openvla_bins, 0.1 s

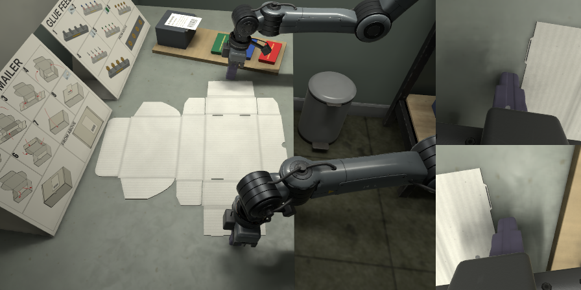R 43 -234 1186, -17 61 77, 1 -78 62, 0. L 42 220 820, -17 62 77, 0 -78 63, 0. Base. Camera 791, 0 -63 -78

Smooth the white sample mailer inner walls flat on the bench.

128 129 126 127 128 127 1 128 126 129 128 128 128 0 128 128 128
